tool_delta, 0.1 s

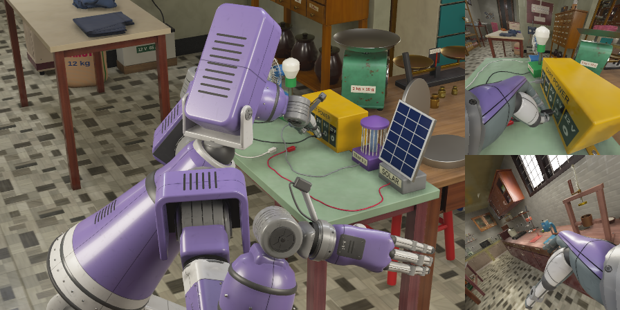R 255 700 1073, 61 49 63, 76 -12 -64, 96, tips 15 -12 123, 21 106 124, 4 106 125, -13 107 122. L 235 979 2143, 56 78 28, 44 0 -90, 0, tips 15 -37 125, 16 -59 126, 7 -45 64, -10 -42 56. Base. Camera 1030, -1 44 90, 100 3 0

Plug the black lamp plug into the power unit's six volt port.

R500500500 L503500502500500500499t502482494i503518493m500500500r500500500
